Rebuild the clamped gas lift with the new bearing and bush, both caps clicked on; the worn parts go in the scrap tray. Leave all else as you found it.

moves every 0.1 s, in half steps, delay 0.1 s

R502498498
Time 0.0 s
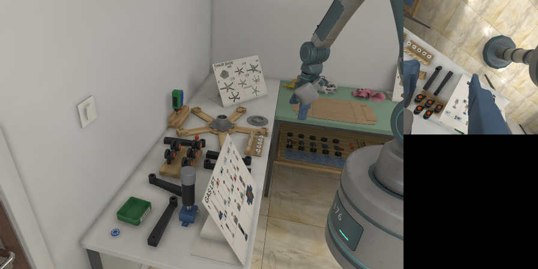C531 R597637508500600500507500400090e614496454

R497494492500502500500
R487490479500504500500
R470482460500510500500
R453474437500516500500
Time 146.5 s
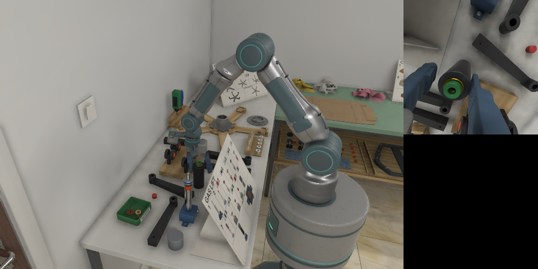C531 R492708514500600500401500516066e544568491

hold
hold
R502496500500500500475
hold
hold
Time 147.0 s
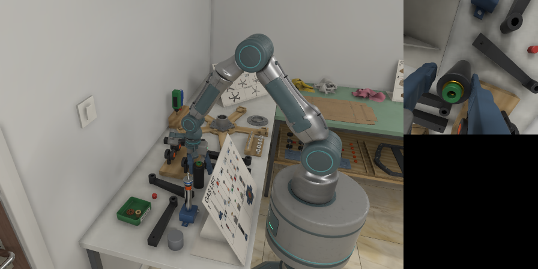C531 R492709514500600500401500516066e544568491

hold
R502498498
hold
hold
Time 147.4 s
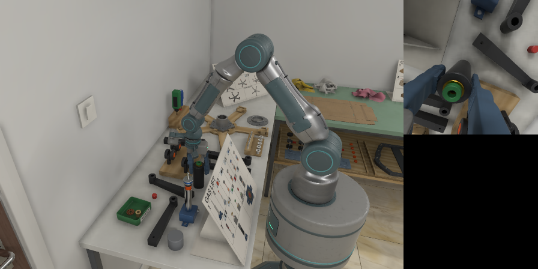C531 R492709514500600500401500516052e544568491

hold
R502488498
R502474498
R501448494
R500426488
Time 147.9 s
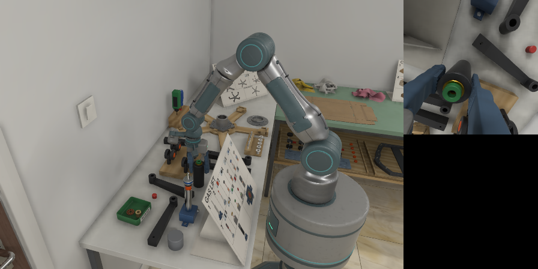C531 R492706514500600500401500516053e545567490

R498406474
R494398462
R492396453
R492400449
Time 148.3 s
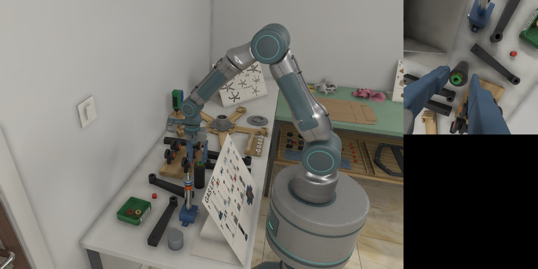C531 R491687509499600500401499516041e554559484

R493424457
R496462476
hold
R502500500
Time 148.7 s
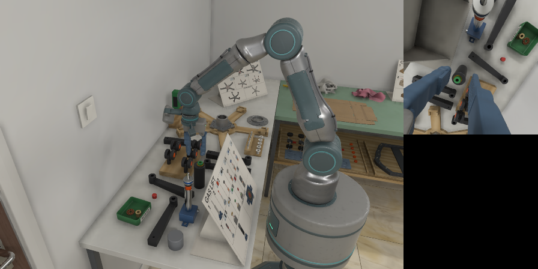C531 R490675502500600500401500516041e562553478

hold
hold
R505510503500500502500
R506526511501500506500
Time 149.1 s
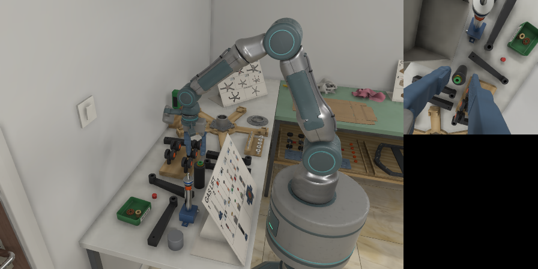C531 R490675502500600500401500516041e562554478

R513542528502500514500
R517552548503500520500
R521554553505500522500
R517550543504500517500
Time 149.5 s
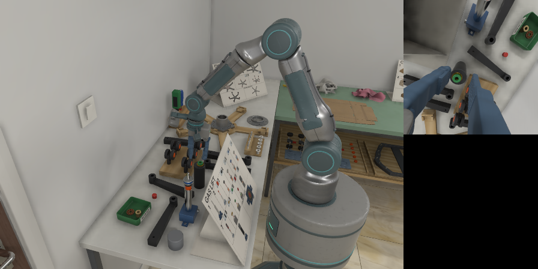C531 R492685509490599501402490516041e561554481

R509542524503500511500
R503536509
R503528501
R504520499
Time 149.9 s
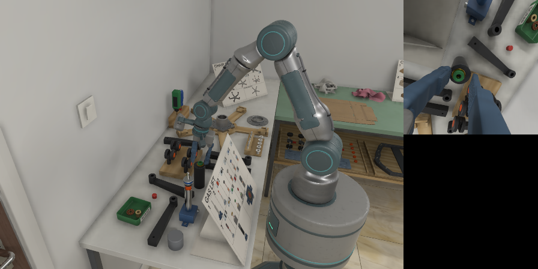C531 R493694514483599502403483516041e559556485

R502510499
hold
R501498497
hold
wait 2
